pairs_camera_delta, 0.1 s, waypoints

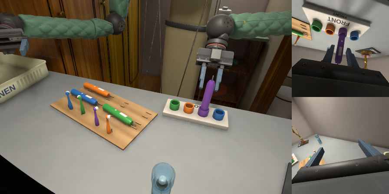R -420 -124 506, 36 65 -67, -93 19 -32, 110. L 208 -35 587, -21 97 -11, 96 19 -22, 37. Camera 419, 3 -82 -58

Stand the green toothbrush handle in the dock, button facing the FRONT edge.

R: position x=+0 y=-1 z=+1 rotation rx=-0.1 ry=+0.0 rz=+0.0 | L: position x=-24 y=-32 z=+20 rotation rx=+0.0 ry=+0.1 rz=+0.7
